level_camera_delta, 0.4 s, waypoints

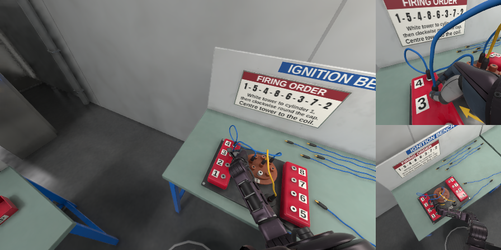R 240 646 432, -27 69 67, 93 0 37, 8, tips 14 24 104, 13 52 106, 5 38 52, -9 36 47, -19 35 42. Base. Camera 1568, 0 72 70, 100 0 0

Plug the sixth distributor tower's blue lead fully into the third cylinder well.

R499490500500500500501t500500500i500500500m500499503r500499503l500499503 B500500500
